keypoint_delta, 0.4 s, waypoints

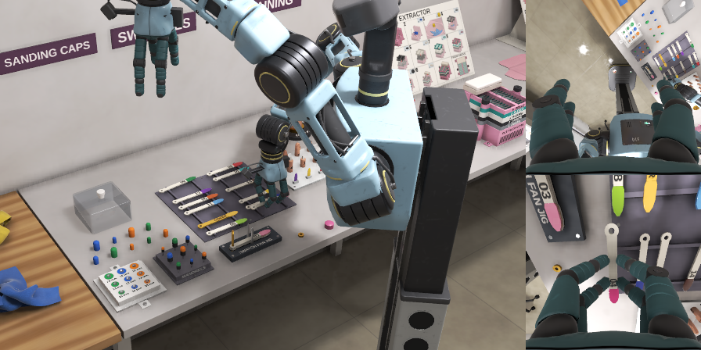R 52 1114 1580, 1 100 0, -55 0 83, 7, tips 19 -12 130, 19 11 131, -19 11 131, -19 -11 131. L -173 544 1158, 0 100 0, 8 0 100, 112, tips 19 66 131, 19 -66 131, -19 -66 131, -19 66 131. Base. Camera 1168, 2 55 84, 100 -3 0

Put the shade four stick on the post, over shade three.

R438464399534494499541498487t500509497i500483492m500485493r500515493 L499500500499501500499501500 B500500500
